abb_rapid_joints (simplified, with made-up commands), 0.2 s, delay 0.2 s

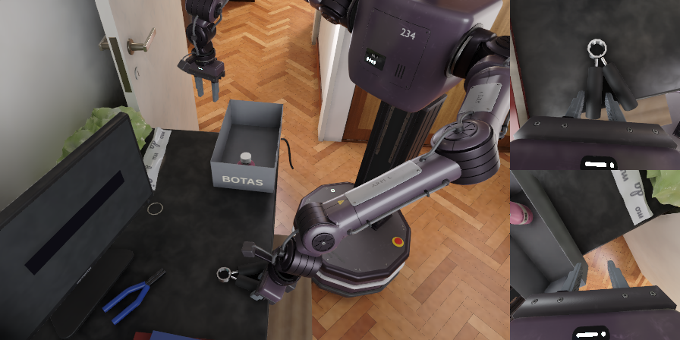R joints 134 70 -138 104 -81 11 98, 436 -407 162, 0 0 -100, 36 -93 0, 47. L joints 88 20 -121 50 -40 27 -108, 677 139 19, 18 -34 -92, -88 -47 0, 38. Torso joints 678. Camera 927 414 813, -44 -53 -73, -77 64 1
T_ROB_R: MoveAbsJ [133.7,70.3,-137.9,104.1,-80.7,11.4,97.5], v10, fine, tool0;
T_ROB_R: g_MoveTo 46.5;
T_ROB_L: MoveAbsJ [87.6,19.7,-120.9,49.9,-40.4,26.7,-108.0], v10, fine, tool0;
T_ROB_L: g_MoveTo 38.3;
Set_torso [678.0];

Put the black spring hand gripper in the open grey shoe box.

T_ROB_L: MoveAbsJ [87.3,19.5,-120.9,49.6,-40.2,26.7,-108.1], v10, fine, tool0;
T_ROB_L: g_MoveTo 20.3;
